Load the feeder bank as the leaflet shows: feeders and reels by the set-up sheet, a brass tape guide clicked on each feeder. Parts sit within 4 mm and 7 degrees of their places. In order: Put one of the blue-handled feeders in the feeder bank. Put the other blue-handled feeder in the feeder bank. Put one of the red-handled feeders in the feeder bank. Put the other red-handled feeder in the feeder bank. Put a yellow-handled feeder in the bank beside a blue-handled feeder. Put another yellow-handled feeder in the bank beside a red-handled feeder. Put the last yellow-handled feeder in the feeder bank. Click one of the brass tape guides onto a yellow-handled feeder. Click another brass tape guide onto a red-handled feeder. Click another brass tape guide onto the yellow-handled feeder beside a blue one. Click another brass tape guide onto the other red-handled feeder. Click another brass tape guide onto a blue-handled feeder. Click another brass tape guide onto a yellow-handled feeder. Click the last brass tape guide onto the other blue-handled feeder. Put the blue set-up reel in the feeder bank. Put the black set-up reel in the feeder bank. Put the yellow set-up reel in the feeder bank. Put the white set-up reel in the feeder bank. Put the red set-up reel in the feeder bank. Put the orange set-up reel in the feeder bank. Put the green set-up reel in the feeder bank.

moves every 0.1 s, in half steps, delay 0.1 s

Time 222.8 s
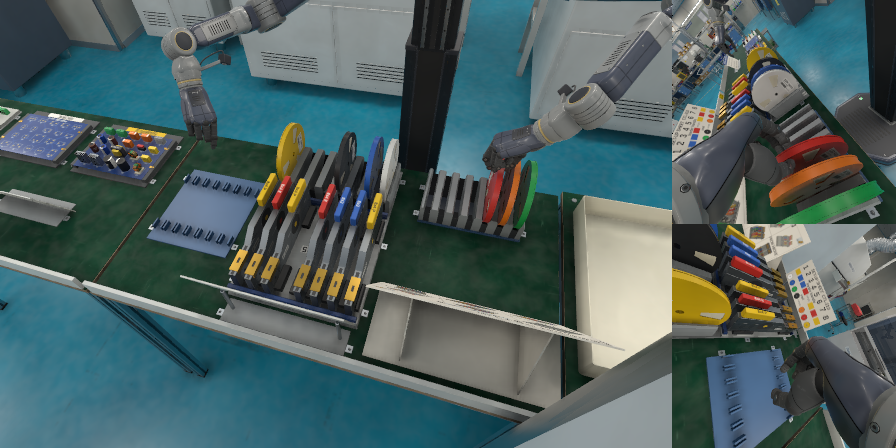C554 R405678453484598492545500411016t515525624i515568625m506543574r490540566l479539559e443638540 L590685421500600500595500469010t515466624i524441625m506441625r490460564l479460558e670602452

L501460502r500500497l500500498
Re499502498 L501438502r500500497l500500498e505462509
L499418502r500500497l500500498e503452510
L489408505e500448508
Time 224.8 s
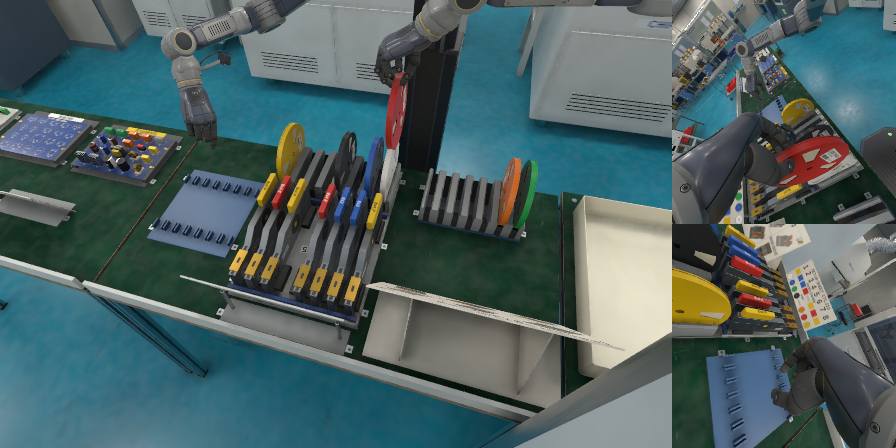C554 R405678453484598492545500411016t515525624i515568625m506543574r490540566l479539559e443639540 L523633443501600500595499469009t515466624i524442625m506441625r490458556l478458551e622578414

L406500533e391488492
L403502532e391492500
L405504531e394498508
L409516530e399506512
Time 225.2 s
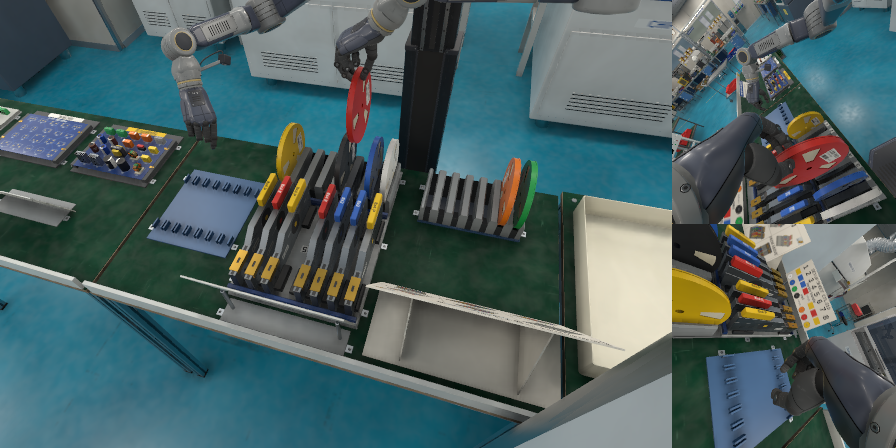C554 R405678453484598492545500411016t515525624i515568625m506543574r490540566l479539559e443639540 L501633450501600500595500469009t515466624i524442625m506441625r490458556l478458551e598575412

L413532529e402520515
L420552527e411530517
L429568522
L439576519
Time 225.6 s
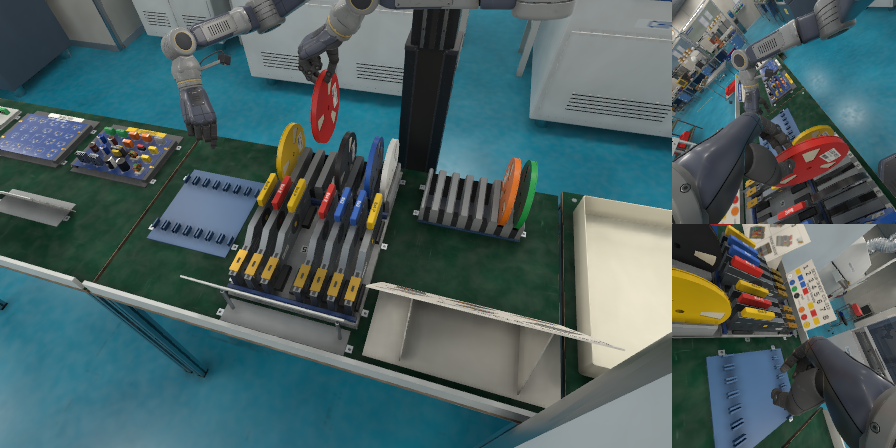C554 R404678453484598492545500411016t515525624i515568625m506543574r490540566l479539559e443639540 L481640457501600500595499469009t515466624i524442625m506441625r490458556l478458551e576578416

L445582517e436548522
L452582515
L462576512
L477568507
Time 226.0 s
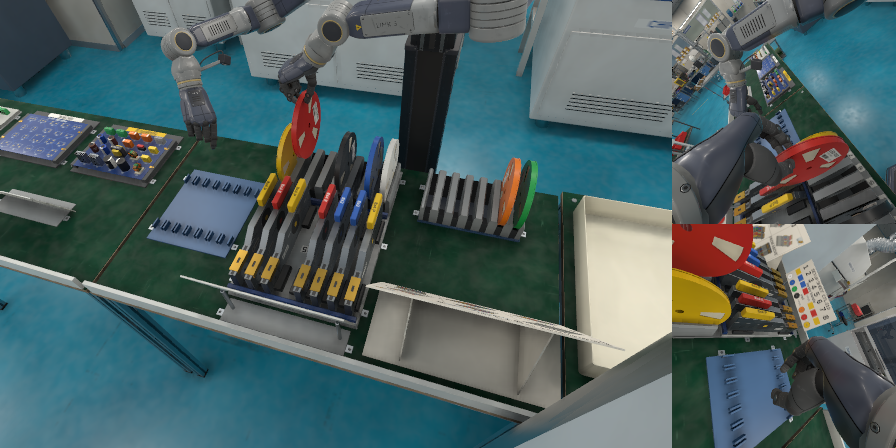C554 R405678453484598492545500411016t515525624i515568625m506543574r490540566l479539559e443639540 L468657461501600500595500469009t515466624i524442625m506441625r490458556l478458551e562589420

L492556502
L502530499
hold
hold
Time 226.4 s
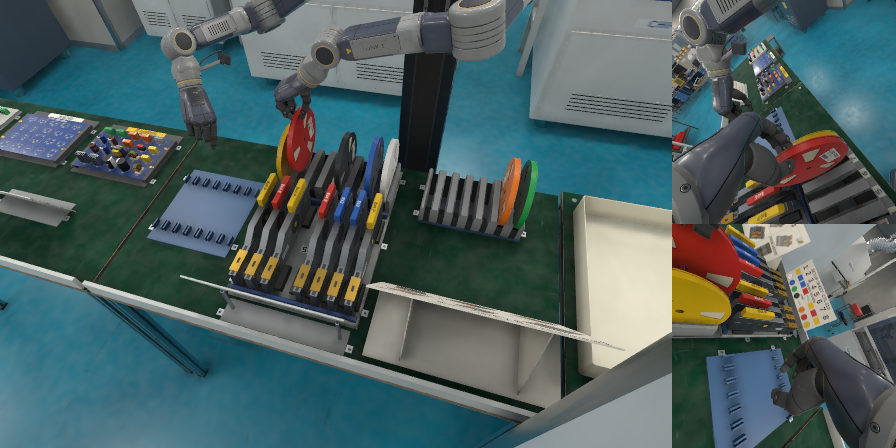C554 R405678453484598492545500411016t515525624i515568625m506543574r490540566l479539559e443639540 L464669462500600500595500469009t515466624i524442625m506441625r490458556l478458551e558596422

hold
hold
hold
hold
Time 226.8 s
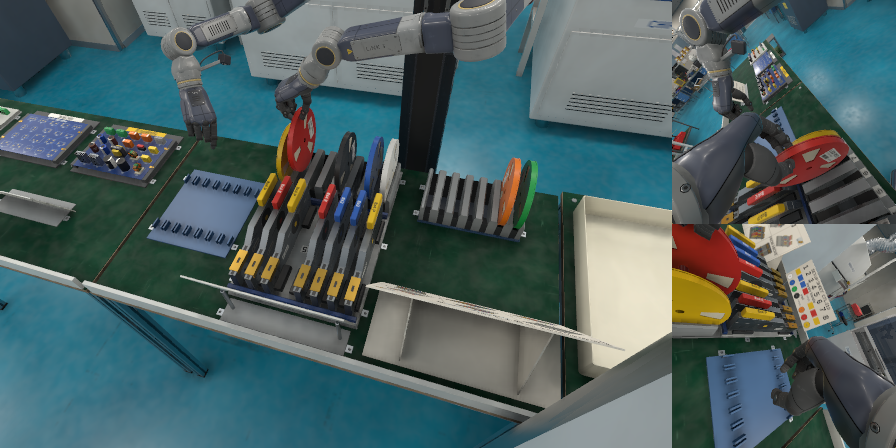C554 R405678453484598492545500411016t515525624i515568625m506543574r490540566l479539559e443639540 L464669462500600500595500469009t515466624i524442625m506441625r490458556l478458551e558596422

Lt500489497i498508498r500499500
hold
L504498501
hold
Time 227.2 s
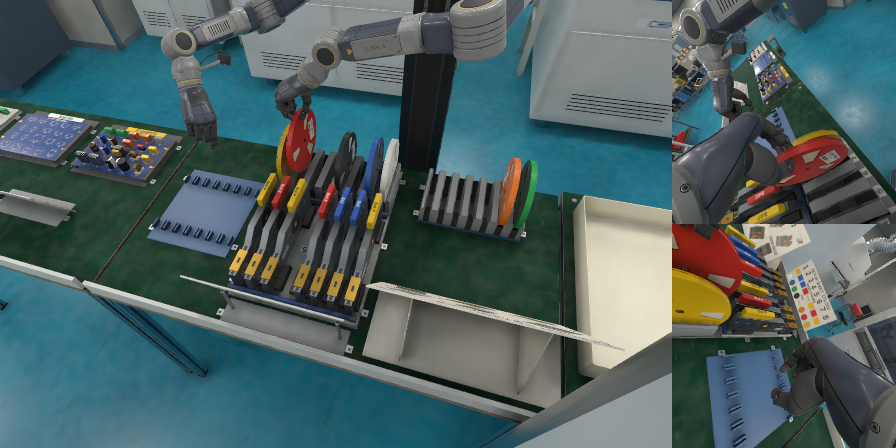C554 R405678453484598492545500411016t515525624i515568625m506543574r490540566l479539559e443639540 L464669462500600500595500469009t514467624i523443625m506442625r490457556l478458551e558596422

L505498503
Le495492504
Lt502487496i499506497m500505498
hold
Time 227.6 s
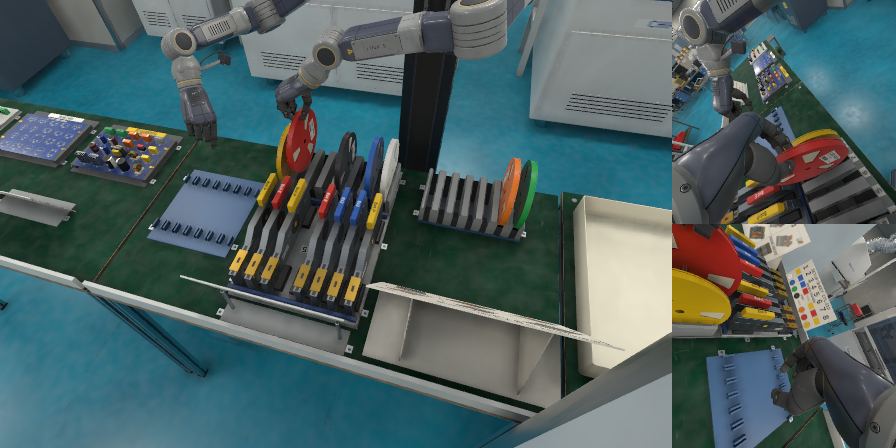C554 R405678453484598492545500411016t515525624i515568625m506543574r490540566l479539559e443639540 L464669462500600500595500469009t514467624i523443625m506442625r490457556l478458551e558596422

L502502506
L500506508
L500512508
L500520506
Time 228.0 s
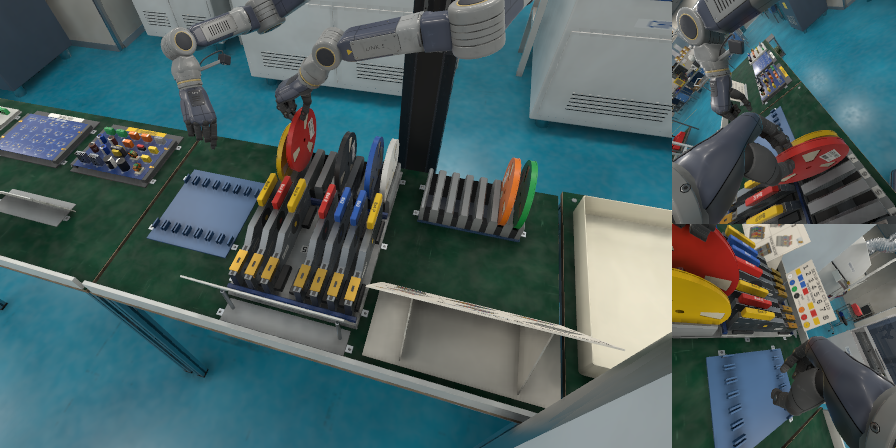C554 R405678453484598492545500411016t515525624i515568625m506543574r490540566l479539559e443639540 L464670463500600500595500469009t514466624i523442625m506441625r490457556l478458551e557596423

L503532503
L504542501
L504544501
L504540501
